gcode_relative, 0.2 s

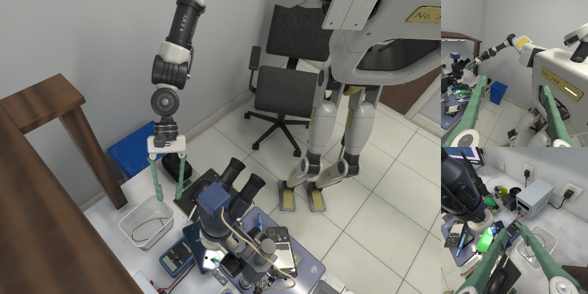R 508 -745 259, 73 6 -68, 14 -99 7, 31. L 416 48 634, -50 -85 -16, -87 48 12, 124. Camera 857 -642 960, -59 5 -81, 0 100 5

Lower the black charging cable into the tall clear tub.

T1 G91 G1 X-2.0 Y13.8 Z16.3 A-0.8 B-0.4 C7.1 S29.5
